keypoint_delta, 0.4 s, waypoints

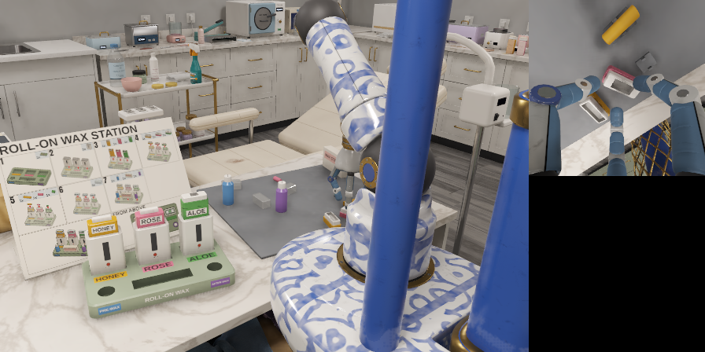R 233 561 1154, 0 100 -1, 74 -1 -68, 45, tips 0 -31 146, 26 15 147, -26 15 147. Base. Camera 622, 0 39 92, 100 -1 0

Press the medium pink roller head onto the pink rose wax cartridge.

R498525503508501491491501509t500507500i494497500m506496500
